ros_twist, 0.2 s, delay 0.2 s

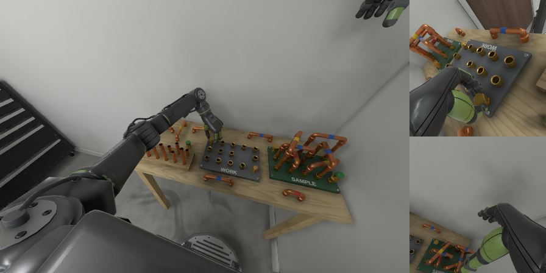R 551 -181 522, 0 0 -100, 100 -4 0, 96, tips 15 -12 123, 21 106 124, 4 106 125, -13 107 122, -28 104 102. L 551 141 35, 0 0 -100, 36 93 0, 19, tips 17 -30 124, 24 -62 125, 6 -64 125, -10 -43 56, -22 -42 51. Base. Camera 99 26 558, 64 22 -74, 32 -95 0

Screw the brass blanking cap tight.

right_twist: {linear: {x: 0.004, y: -0.004, z: -0.002}, angular: {x: 0.00, y: 0.00, z: 0.00}}
right_gripper: {position: 0.096}
right_thumb: {thumb_x: 0.000, thumb_y: 0.000, thumb_z: 0.000}
right_index: {index_x: 0.000, index_y: 0.000, index_z: 0.000}
right_middle: {middle_x: 0.000, middle_y: 0.000, middle_z: 0.000}
right_ring: {ring_x: 0.000, ring_y: 0.000, ring_z: 0.000}
right_little: {little_x: 0.000, little_y: 0.000, little_z: 0.000}
left_twist: {linear: {x: 0.002, y: 0.000, z: -0.003}, angular: {x: -0.01, y: -0.01, z: 1.64}}
left_gripper: {position: 0.033}
left_thumb: {thumb_x: -0.002, thumb_y: 0.033, thumb_z: 0.002}
left_index: {index_x: 0.001, index_y: -0.033, index_z: 0.001}
left_middle: {middle_x: 0.005, middle_y: -0.030, middle_z: 0.000}
left_ring: {ring_x: 0.002, ring_y: 0.003, ring_z: 0.013}
left_little: {little_x: -0.002, little_y: 0.005, little_z: 0.005}
cmd_vel: {linear: {x: 0.000, y: 0.000}, angular: {z: 0.00}}
